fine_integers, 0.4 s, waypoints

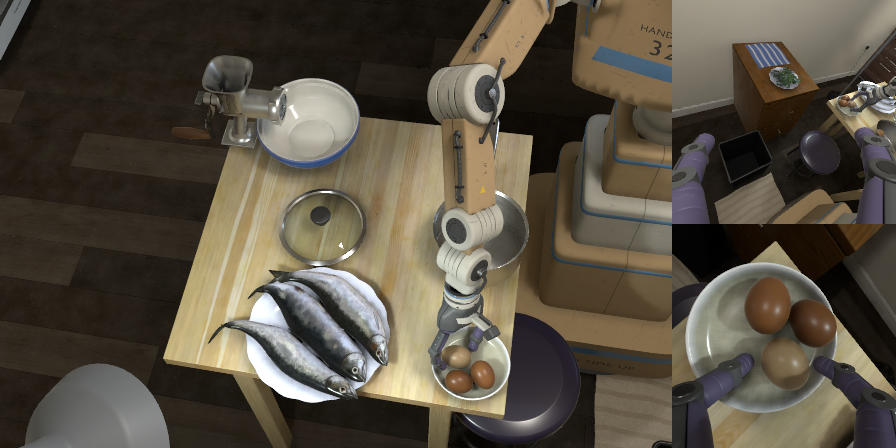R 562 -348 34, 32 4 -95, 69 -70 20, 55, tips 0 -36 146, 0 35 147. L 431 301 408, 62 -53 -57, -45 -84 29, 126, tips 0 75 146, 0 -74 147. Camera 1118 -340 1465, -48 -17 -86, -20 98 -8
56232,-34798,3440,27717,11820,4792,5486,0,-3615,14589,0,3531,14653,43052,30086,40780,23946,-4125,10899,12610,0,7458,14601,0,-7410,14652

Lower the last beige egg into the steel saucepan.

56269,-34789,3185,27695,11792,4824,5267,0,-3378,14591,0,3299,14656,43074,30063,40768,23940,-4135,10909,12610,0,7458,14600,0,-7410,14652
